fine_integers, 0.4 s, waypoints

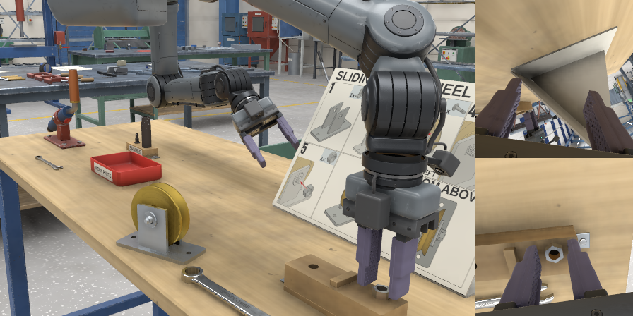R 548 -611 61, 0 0 -100, 77 -64 0, 32. L 387 -111 87, 56 -58 -59, 83 34 45, 70. Base. Camera 458 -1193 355, -14 96 -25, 99 15 1
54804,-61065,6116,-28447,-13323,33,3170,38662,-11120,8690,14115,16933,-1239,7016,0,0,0

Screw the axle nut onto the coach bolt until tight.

54735,-61065,5371,-28377,-13265,-18,3170,38659,-11145,8702,14213,16964,-1201,7016,-2,4,-12
